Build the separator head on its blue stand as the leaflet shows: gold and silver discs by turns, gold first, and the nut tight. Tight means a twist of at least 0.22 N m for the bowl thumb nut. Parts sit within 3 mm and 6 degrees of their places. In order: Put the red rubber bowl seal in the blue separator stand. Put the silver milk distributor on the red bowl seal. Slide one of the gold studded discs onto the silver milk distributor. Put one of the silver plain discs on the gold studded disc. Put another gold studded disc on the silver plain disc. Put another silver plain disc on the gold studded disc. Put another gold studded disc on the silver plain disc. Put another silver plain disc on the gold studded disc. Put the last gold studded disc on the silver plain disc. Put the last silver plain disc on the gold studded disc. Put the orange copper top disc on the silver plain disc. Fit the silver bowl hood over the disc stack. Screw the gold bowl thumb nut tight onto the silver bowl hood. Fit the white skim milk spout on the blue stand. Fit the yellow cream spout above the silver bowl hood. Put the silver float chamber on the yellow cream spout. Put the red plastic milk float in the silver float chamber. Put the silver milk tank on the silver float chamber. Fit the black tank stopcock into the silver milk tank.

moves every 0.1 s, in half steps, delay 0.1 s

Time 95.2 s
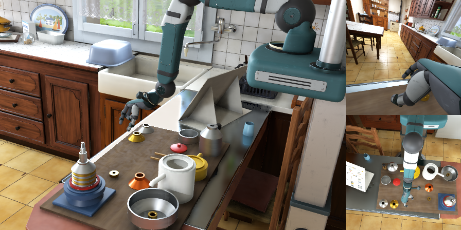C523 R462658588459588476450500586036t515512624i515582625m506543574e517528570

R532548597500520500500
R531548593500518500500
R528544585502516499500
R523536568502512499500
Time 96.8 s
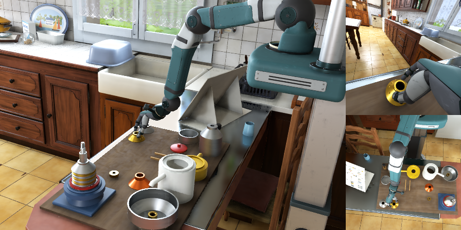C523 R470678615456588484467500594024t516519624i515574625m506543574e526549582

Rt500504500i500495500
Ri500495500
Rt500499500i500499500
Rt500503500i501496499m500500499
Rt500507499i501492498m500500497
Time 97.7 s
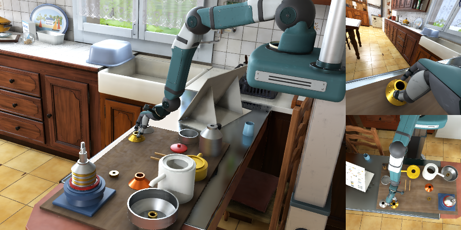C523 R470679615456588484467500594018t515523624i516568625m506543571e526549582

Rm500500497
R499490498m500500497
R498478494
R493458479500496500500m500500497
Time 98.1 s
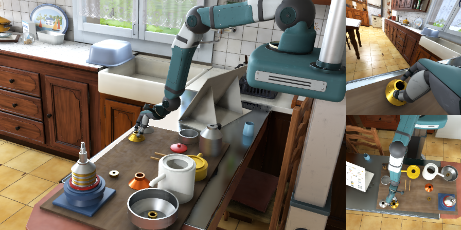C523 R470677615456588484467500594018t516523624i516568625m507543567e526549582

R486444458500492500500
R478434434500488500500
R472434416500484500500m500501498
R471436406500482500500
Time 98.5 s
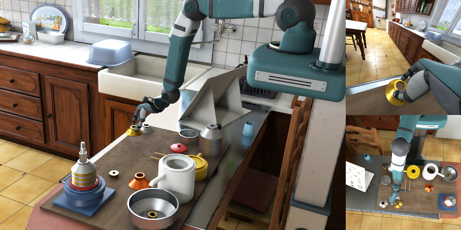C523 R467664603457588481459500591018t516523624i516568625m507544564e521534577

R470438403500480500500
R467440401500480500500
R467442399500480500500
R466446397498480501500
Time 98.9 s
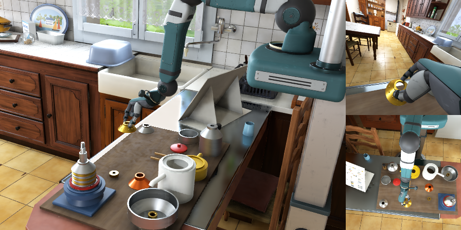C523 R462653587460588476448499586018t516523624i516568625m507544563e517524569

R466446396498478501500
R468446397499478498500
R468444397499478498500
R468444397500478500500
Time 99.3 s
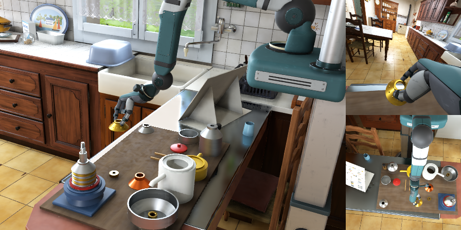C523 R456642566464589470436500577018t516523624i516568625m507544563e513513557

R467446395498478501500
R467448395498478501500
R466448396498478501500
R467454393500478500500
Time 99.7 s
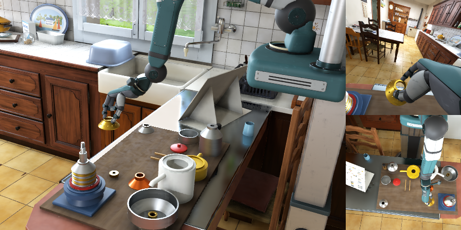C523 R449630543469588465424500565018t516523624i516568625m507544563e513501542

R468458390500478500500
R467466389498478501500
R465474387498480501500
R466488389500480500500
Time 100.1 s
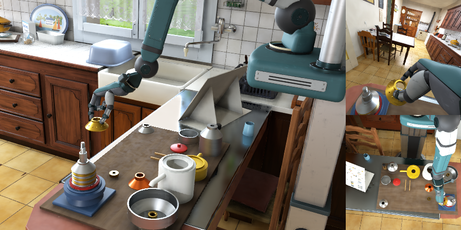C523 R443623524474588461416500555018t516523624i516568625m507544563e514497532

R467498395500480500500
R477508417500484500500
R485510442500490500500
R494508470
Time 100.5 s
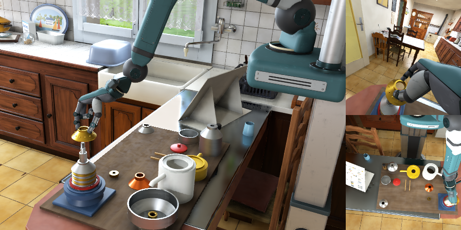C523 R437623505480589458410500544018t516523624i516568625m507544563e514499522

R498502488
R499500498498500501500
hold
R500502500
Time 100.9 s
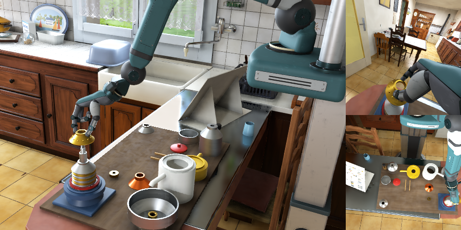C523 R437624503480588458410500543018t516523624i516568625m507544563e513500520

R502512499
R502528499
R502546499
R500560500
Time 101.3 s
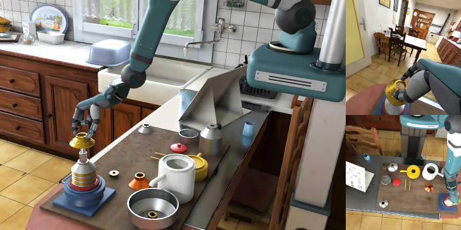C523 R437628503480588457410500543018t516523624i516568625m507544563e512503520

R501566502
R501564502
R501556502
R501544502
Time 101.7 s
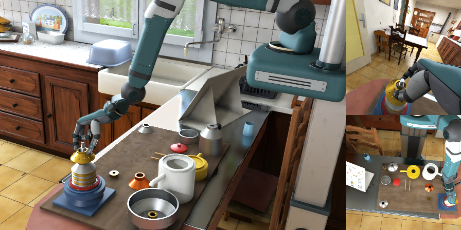C523 R437641502480588457410500543018t516523624i515568625m507544563e509514519

R501532502
R501522502
R501512502
hold
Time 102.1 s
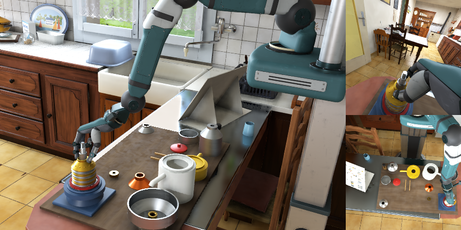C523 R437647503480588457410500543018t516523624i515568625m507544563e507521519

hold
Rt500508498i500493498
Rt500503500i500498500
Rt500499500i500501500
Rt500497500i501503500
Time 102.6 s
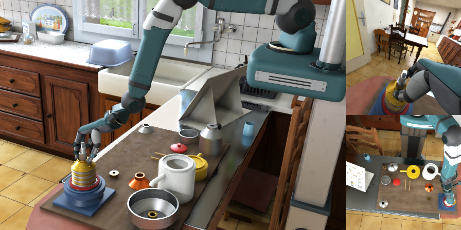C523 R437647503480588457410500543019t516523624i515568625m507544563e507521519

R500500500t500495500i500505500
Rt500494500i500508500m500499505
Rt500496500i500506500m500499507
Rt500499500i500503500m500499508
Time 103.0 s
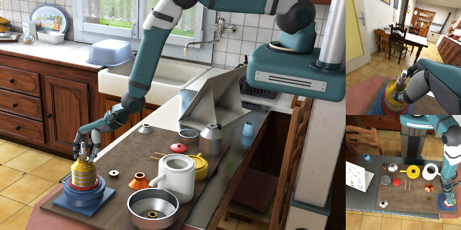C523 R437647503480588457410500543026t516518625i515574625m507544564e507521519

Rm500500506
Rm500500504
hold
hold
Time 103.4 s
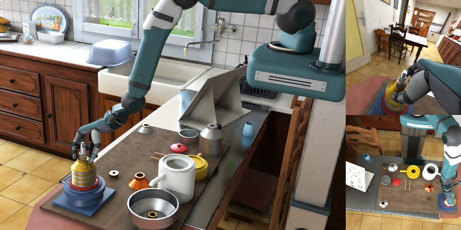C523 R437647503480588457410500543028t516517624i515577625m507543573e507521519

R500480500t500495500i500505500m500500501
R500458500
R500428500
R501414504
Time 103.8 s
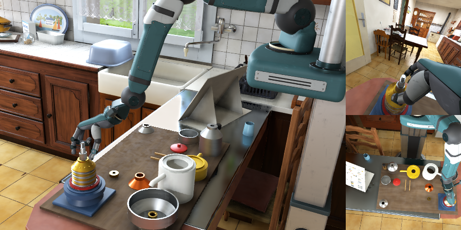C523 R437642503480588457410500543033t516513625i515581625m507543574e508517519

R506416517500502500500
R513434538500506500500
R522464566500512500500
R530490591499518498500
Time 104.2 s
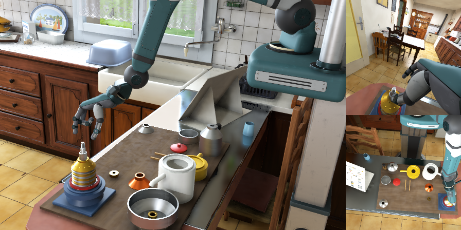C523 R439626508478588458411499546035t516512624i515581625m507543574e512503522

R534512604499520498500
R534522609500520500500
R535532606500520500500
R535534606500522500500
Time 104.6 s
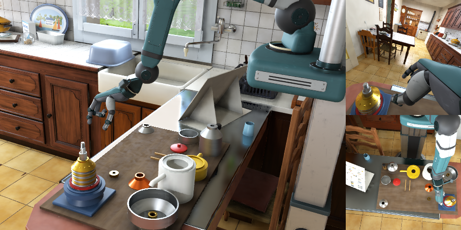C523 R445629529473588461418500558035t516512624i515581625m507543574e513500532

R536538608500522500500
R534538609502522499500
R533538607502522499500
R533538607500522500500
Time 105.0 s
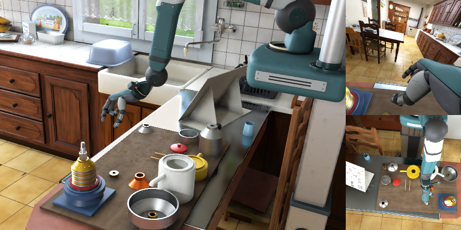C523 R452637550468588466428500569035t516512624i515581625m507543574e512505544

R535538606500522500500
R535536606500522500500
R536538608500522500500
R536538608500522500500
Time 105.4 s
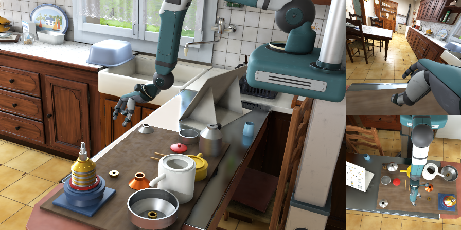C523 R458644571463588471440500580035t516512624i515581625m507543574e513512557

R536538608502522499500
R537538606502522499500
R537540606500522500500
R535540606501522502500
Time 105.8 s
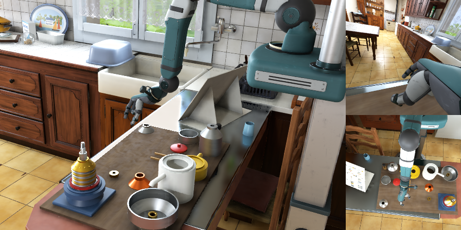C523 R465652592459588478453500588035t516512624i515581625m507543574e517520570

R535540606501522502500
R537542606502520499500
R536544604502520499500
R536544604502520499500
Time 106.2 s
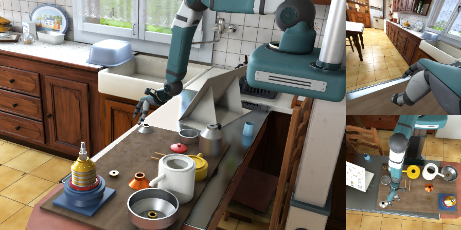C523 R472662616456588485468500595035t516512624i515581625m507543574e525532583

R535544600500518500500
R533542594500516500500
R527534575500512500500
R519522553502508499500
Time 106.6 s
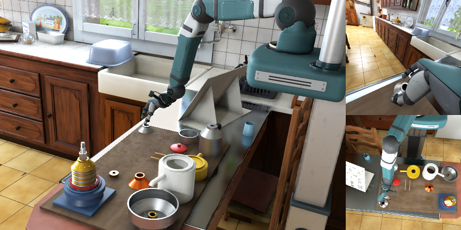C523 R477670632454588489478501598035t516512624i515581625m507543574e531541589

R511510528
R508504510500502500500
hold
hold
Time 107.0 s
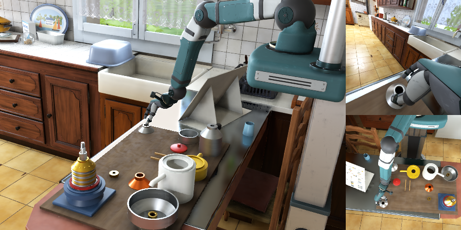C523 R479672637454588491481501598035t516512624i515581625m507543574e534545591

R501512502t500506500i500495500
R501526502
R501534502t500506500i500495500
R501530502t500504500i500495500
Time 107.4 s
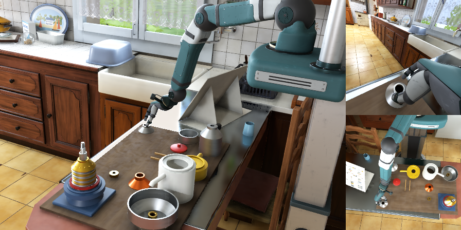C523 R479675638454588491481501598028t516517625i515577625m507543574e534548591

R502518499t500504500i500495500
R502506499i500495500
Rt500504500i500495500
Rt500504500i500495500
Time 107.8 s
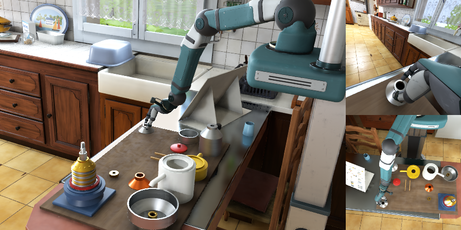C523 R479679638454588491481500598022t516521625i515572626m507543574e535552590

Rt500505500i500495500
Rt499502499i500497499
Rt500506498i501494498m500500498
Rt500509498i501491498m500500497
Ri501491498
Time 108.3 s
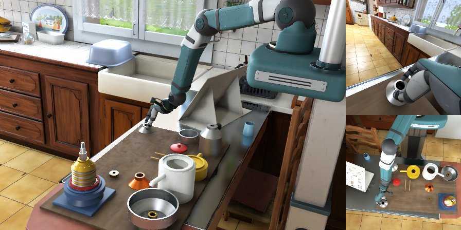C523 R480679638454588491481500598019t515522624i516569625m507543573e535552590

Rt501509498m500500497
Rt501510498i501490498m500500497
Rm500500497
Rm500500497
R499490498m500500497
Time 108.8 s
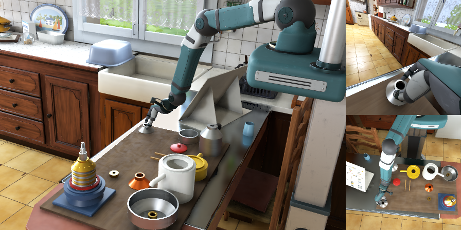C523 R480678638454588491481500598018t516523624i515569625m507543569e535552590

R498478494m500500497
R491460478501496502500
R486448456500492500500m500500497
R478440434500488500500
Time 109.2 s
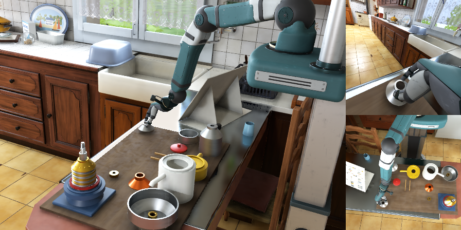C523 R479673635454588490479500598018t516523624i515569625m507543565e532544590

R470440415500484500500
R467442406500482500500m500501499
R465446400500482500500
R464450398498480501500
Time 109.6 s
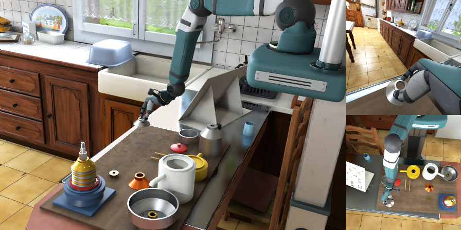C523 R474662620455588487470499596018t516523624i515569625m507544563e527533585

R464452396498480501500
R464452396499480498500
R463452394500478500500
R463452394500478500500
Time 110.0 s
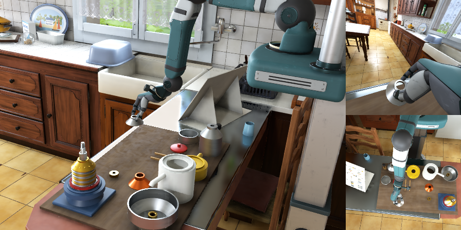C523 R468652600457588481458500591019t516523624i515569625m507544563e521521576

R463454394498478501500
R463454394497478499500
R466454396498478501500
R466452396500478500500
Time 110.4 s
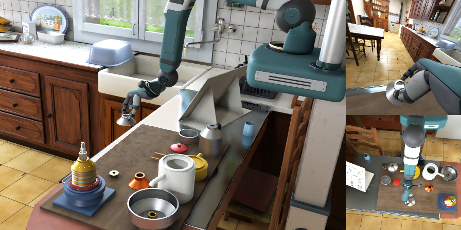C523 R461643580461588474444500583019t516523624i515569625m507544563e516512564

R466454396500478500500
R463454394500478500500
R465456394498478501500
R464456392498478501500
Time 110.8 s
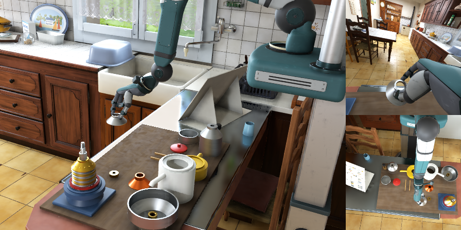C523 R454632556466588468431500572019t516523624i515569625m507544563e514501548

R466460391500478500500
R464466390500478500500
R464470390500478500500
R464478390500478500500
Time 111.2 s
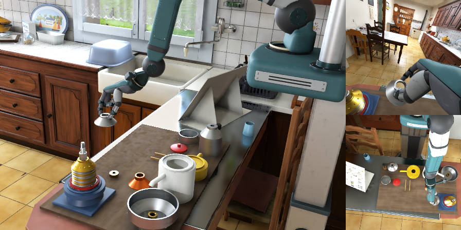C523 R448625537471588464422500562019t516523624i515569625m507544563e515497538

R465486387500478500500
R466496389500480500500
R468504397500482500500
R475510418500486500500
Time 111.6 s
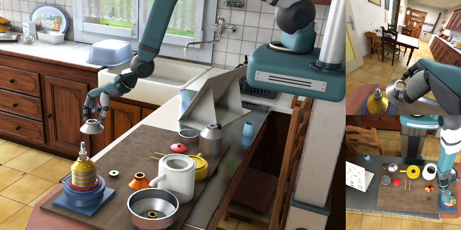C523 R440622513478589459412500548019t516523624i515569625m507544563e514498524

R483512442498490501500
R493508471
R499502490
R501498497500500500500
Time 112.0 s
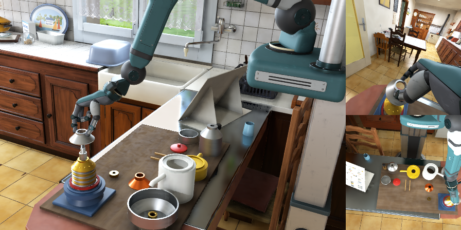C523 R437624503480588458410500543019t516523624i515569625m507544563e513500520

hold
R500500500
R500502500
R501518502
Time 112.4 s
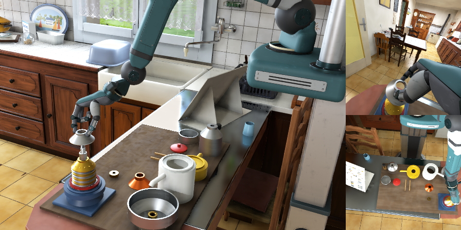C523 R437624503480588458410500543019t516523624i515569625m507544563e513500520

R503536501
R503558501
R502570499
R500572500
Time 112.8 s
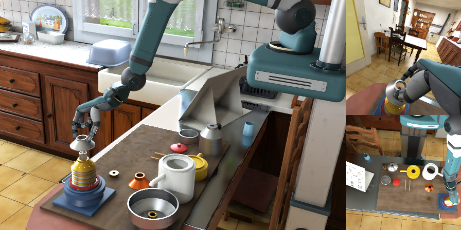C523 R437631503480588458410500543019t516523624i515569625m507544563e511506520

R501562502
R501546502
R501530502
hold
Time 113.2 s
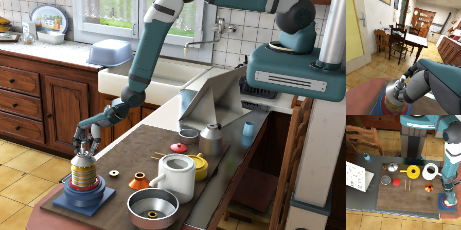C523 R437644502480588458410500543019t516523624i515569625m507544563e508517519

R501504502
hold
hold
Rt501507499i500492498m500501500
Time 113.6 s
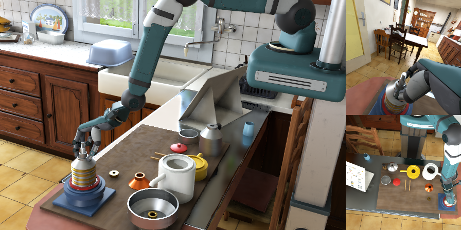C523 R437645503480588458410500543019t516523624i515569625m507544563e508519519

Rt500502500i500497500m500501500
Rt500499500i500501500m500499500
Rt500497500i501504500m500499500
Rt500495500i501505500
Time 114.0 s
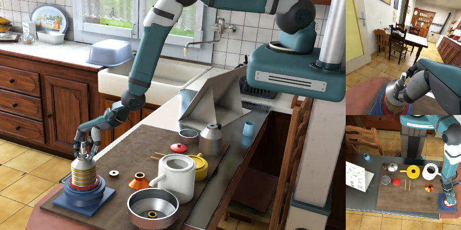C523 R437645503480588458410500543021t515522624i515570626m507544563e508519519

Rt500494500i500507500m500499505
Rt500497500i500504500m500500506
Rm500501507
Rm500500506
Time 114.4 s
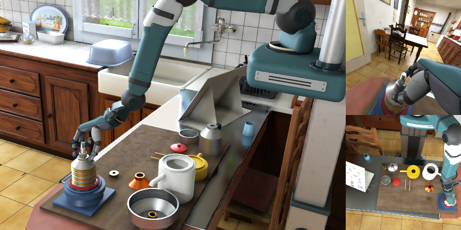C523 R437645503480588458410500543028t515517624i515576625m507543568e508519519

Rm500500505
hold
hold
R500482500t500495500i500505500m499500501
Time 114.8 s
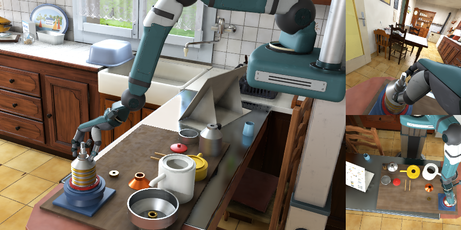C523 R437645503480588458410500543028t515517624i516576625m507544573e508519519

R500462500
R500438500
R503426501
R514428510500502500500
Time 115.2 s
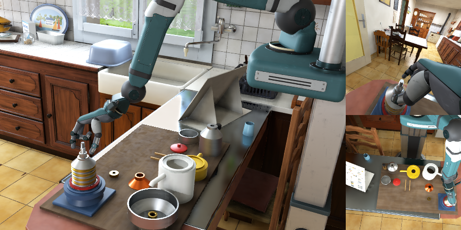C523 R437636503480588458410500543035t515513624i515581625m506544574e509513520

R528444520
R550472538502506499500
R568496553501508497500
R579518560501508497500
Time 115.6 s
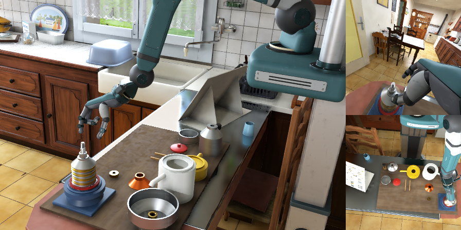C523 R444627509479589459411500545035t515512624i515581625m506544574e513501522

R578534558504508499500
R574554551504506499500
R569568543503506497500
R564578534503504497500
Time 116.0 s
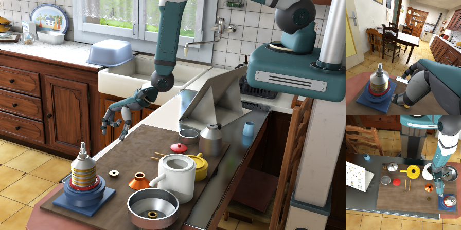C523 R462637521478590462414500550035t515512624i515581625m506544574e511504529

R558584529503504497500
R554590524504502499500
R549592520504502499500
R545592515
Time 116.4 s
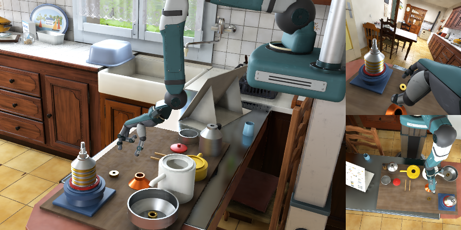C523 R471653525478591464414500551035t515512624i515581625m506544574e508516532

R540584512
R533568510502500499500
R523546507
R512524504
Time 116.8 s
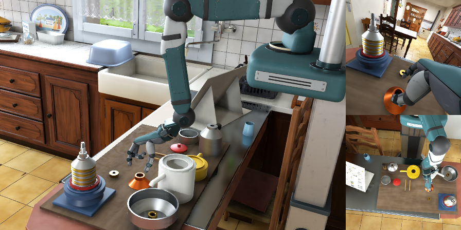C523 R479668527479591465415500552035t515512624i515581625m506544574e506533534

hold
hold
hold
R500512500t500506500i500495500
R500526500
